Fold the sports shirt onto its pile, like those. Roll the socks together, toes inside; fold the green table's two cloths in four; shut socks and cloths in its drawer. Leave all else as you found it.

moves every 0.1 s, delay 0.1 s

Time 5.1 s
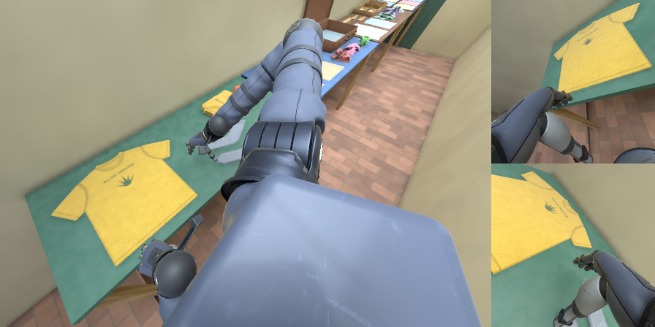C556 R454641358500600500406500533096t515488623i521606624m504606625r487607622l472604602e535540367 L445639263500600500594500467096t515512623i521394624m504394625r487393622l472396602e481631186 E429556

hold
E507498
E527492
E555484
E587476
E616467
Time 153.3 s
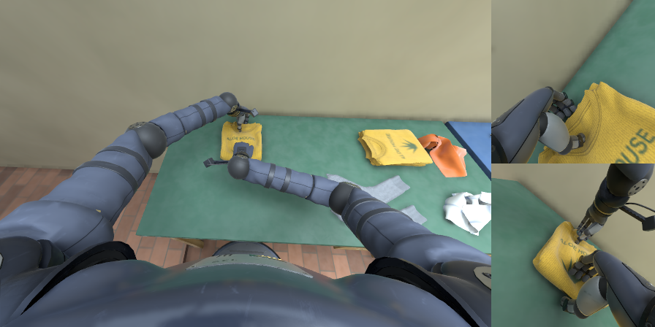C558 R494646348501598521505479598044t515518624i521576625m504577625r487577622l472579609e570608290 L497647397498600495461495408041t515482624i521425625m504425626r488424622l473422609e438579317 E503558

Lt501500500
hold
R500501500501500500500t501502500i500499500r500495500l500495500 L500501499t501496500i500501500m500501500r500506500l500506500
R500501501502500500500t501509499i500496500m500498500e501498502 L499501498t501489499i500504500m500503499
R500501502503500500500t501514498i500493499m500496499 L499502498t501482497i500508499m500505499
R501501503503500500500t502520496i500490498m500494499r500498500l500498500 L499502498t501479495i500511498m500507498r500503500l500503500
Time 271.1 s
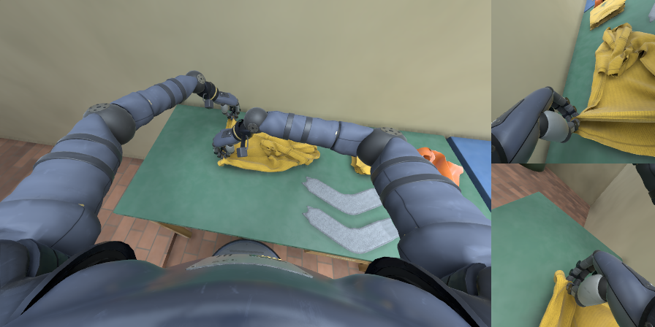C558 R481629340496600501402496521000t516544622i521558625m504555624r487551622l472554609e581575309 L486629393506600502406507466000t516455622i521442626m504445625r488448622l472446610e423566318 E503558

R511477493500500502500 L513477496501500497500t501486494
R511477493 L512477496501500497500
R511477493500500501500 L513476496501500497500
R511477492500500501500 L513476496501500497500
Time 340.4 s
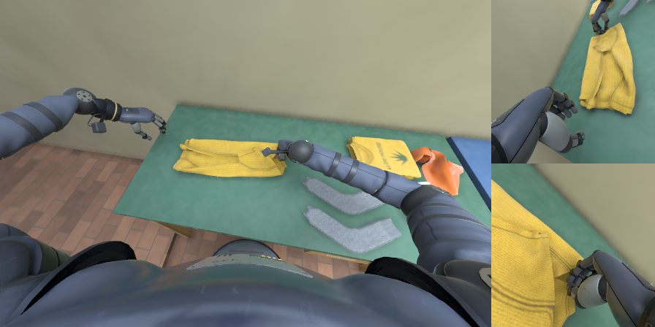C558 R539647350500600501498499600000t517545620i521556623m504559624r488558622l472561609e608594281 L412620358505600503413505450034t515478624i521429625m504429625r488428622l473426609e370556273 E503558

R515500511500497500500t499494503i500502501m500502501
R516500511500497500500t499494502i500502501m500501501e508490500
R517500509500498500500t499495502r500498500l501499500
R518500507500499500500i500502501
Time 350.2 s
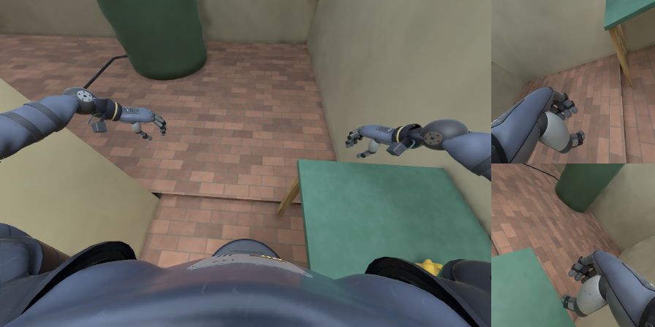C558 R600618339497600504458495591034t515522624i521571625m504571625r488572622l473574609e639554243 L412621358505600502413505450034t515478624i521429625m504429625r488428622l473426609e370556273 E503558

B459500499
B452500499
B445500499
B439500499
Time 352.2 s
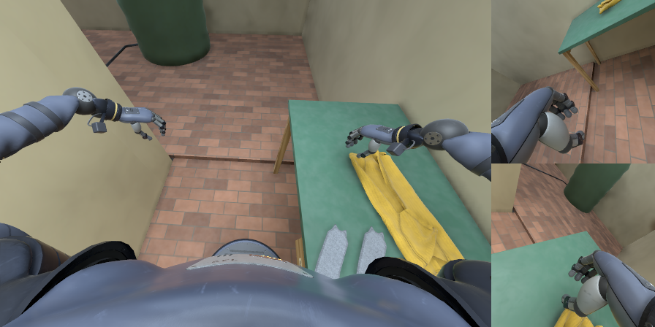C558 R600618340497600505458494591034t515522624i521571625m504571625r488572622l473574609e639554244 L412620359505600503413506450034t515478624i521429625m504429625r488428622l473426609e370556274 E503558

B501500483
B500500476
R501499498 L501499499 B500500470
L501499500 B500500464
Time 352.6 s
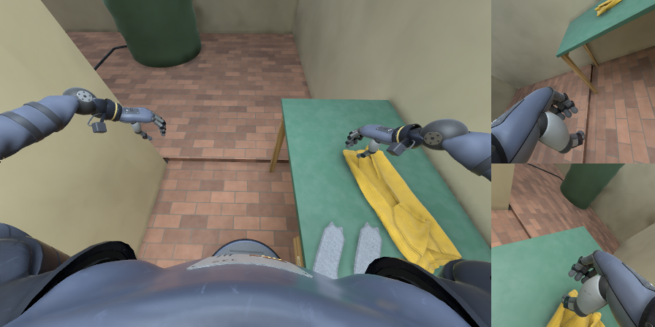C558 R600618340497600505458495591034t515522624i521571625m504571625r488572622l473574609e639554245 L412620358505600503413506450034t515478624i521429625m504429625r488428622l473426609e369556272 E503558

R501500500 L501500501 B500500458
B500500452
B500500446
R501500499 B500500441
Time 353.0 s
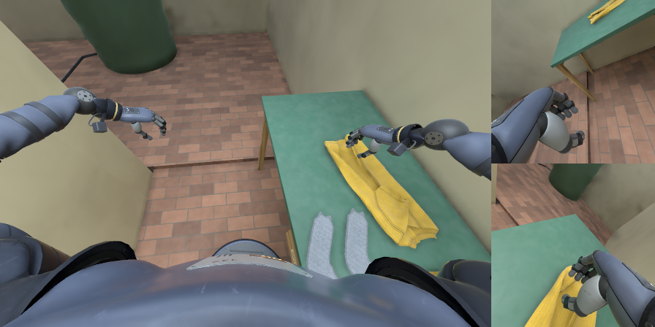C558 R600618339497600505458495591034t515522624i521571625m504571625r488572622l473574609e639554246 L413620358505600502413505450034t515478624i521429625m504429625r488428622l473426609e369556271 E503558

L501500500 B500500436
B500500432
B500500428
B500500424
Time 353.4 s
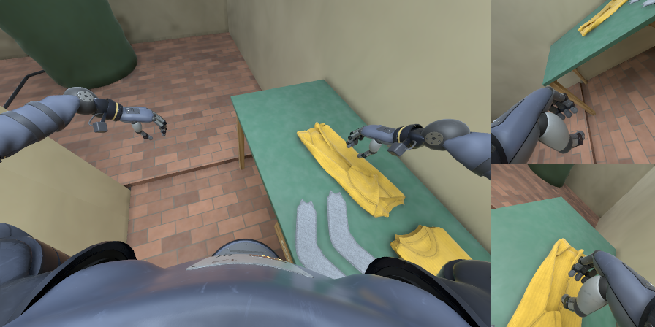C558 R600618339497600505458495591034t515522624i521571625m504571625r488572622l473574609e639554246 L413620359505600502413505450034t515478624i521429625m504429625r488428622l473426609e369556270 E503558

B500500421
R501500499 L501499500 B500500418
B500500417
B500500415
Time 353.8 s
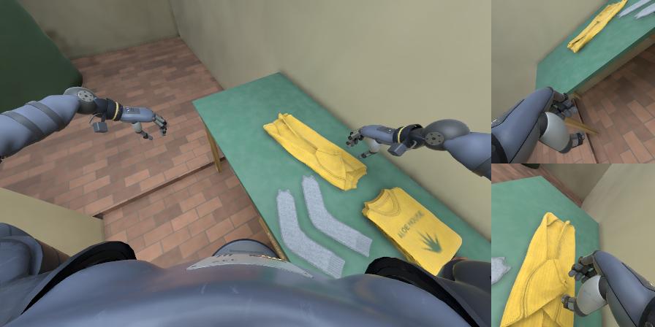C558 R601618339497600505458495591034t515522624i521571625m504571625r488572622l473574609e639554247 L413620359505600502413505450034t515478624i521429625m504429625r488428622l473426609e368556270 E503558

B500500414
B500500413
B500500413
B500500414
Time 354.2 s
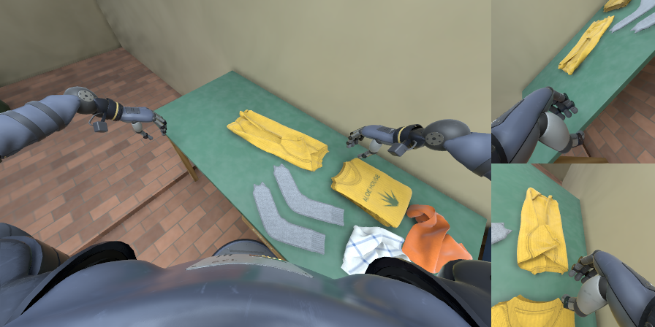C558 R601618339497600505458495591034t515522624i521571625m504571625r488572622l473574609e639554247 L413620359505600502413505450034t515478624i521429625m504429625r488428622l473426609e368556270 E503558

B500500415
B500500417
B500500419
B500500422
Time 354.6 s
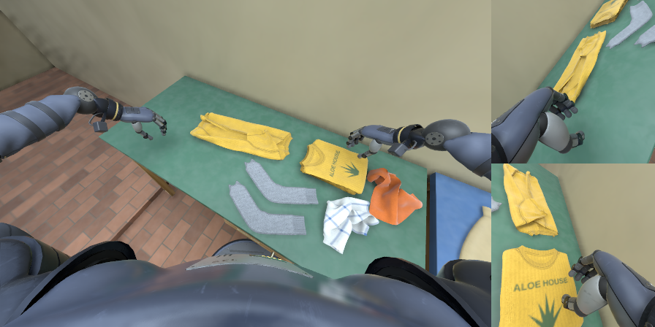C558 R601618339497600505458495591034t515522624i521571625m504571625r488572622l473574609e639554247 L413620359505600502413505450034t515478624i521429625m504429625r488428622l473426609e368556270 E503558

B500500425
B500500429
L499500499 B500500433
R499500500 B500500438
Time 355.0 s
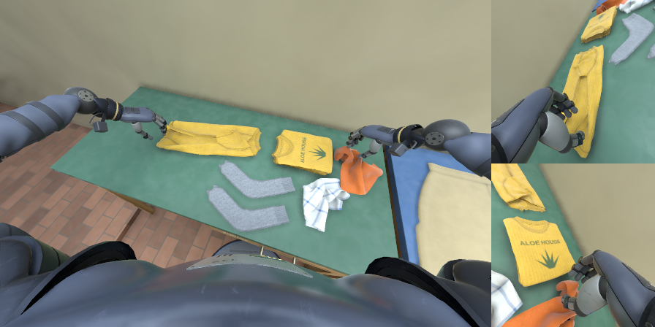C558 R601618339497600505458495591034t515522624i521571625m504571625r488572622l473574609e639554246 L413620359505600502413505450034t515478624i521429625m504429625r488428622l473426609e369556271 E503558

B500500443
B500500449
B500500454
B500500460
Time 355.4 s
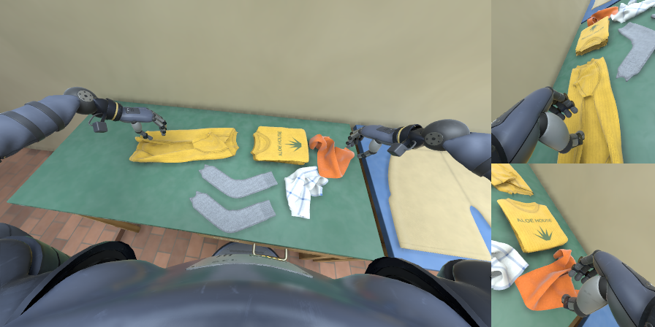C558 R600618339497600505458495591034t515522624i521571625m504571625r488572622l473574609e639554245 L413620359505600502413505450034t515478624i521429625m504429625r488428622l473426609e369556271 E503558

R499499500 L499500500 B500500466
B500500473
R499499501 L499500499 B500500479
B500500486
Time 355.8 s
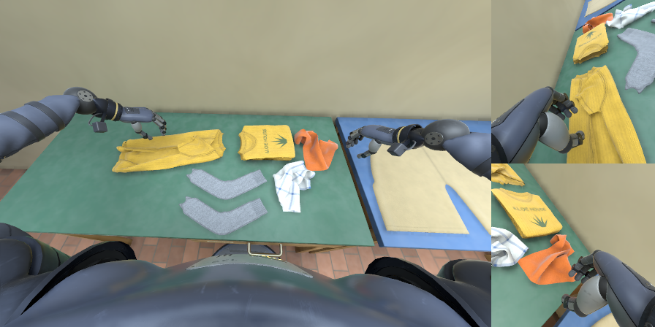C558 R600618339497600505458495591034t515522624i521571625m504571625r488572622l473574609e639554244 L413620359505600502413505450034t515478624i521429625m504429625r488428622l473426609e369556273 E503558

R499500501 L499500499 B500500493
hold
L499500500
hold
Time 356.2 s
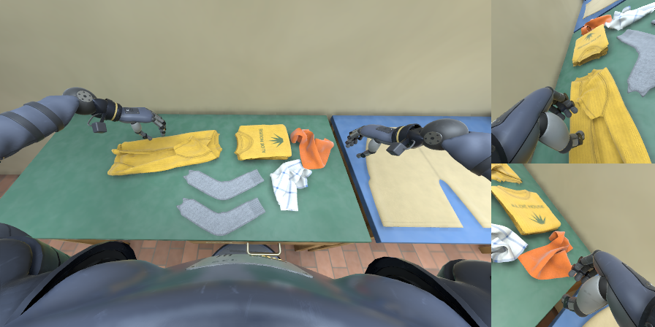C558 R600618340497600505458495591034t515522624i521571625m504571625r488572622l473574609e639554243 L412620358505600502413505450034t515478624i521429625m504429625r488428622l473426609e370556273 E503558

hold
R497500500 L501500501
R480500502500497500500 L506500505
R462501504500494500500 L511501509
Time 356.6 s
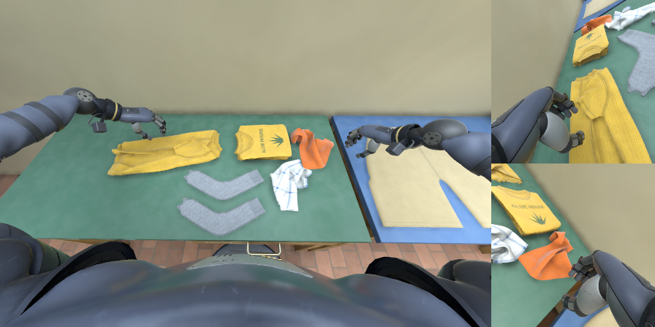C558 R599618340497600505458495591034t515522624i521571625m504571625r488572622l473574609e639555243 L413620359505600502413505450034t515478624i521429625m504429625r488428622l473426609e370556274 E503558

R453501506500493500500 L513501512500500501500
R451501506501494500500 L513501512
R451501505501494500500 L514501511
R452501504500493501500 L515501511499499500500
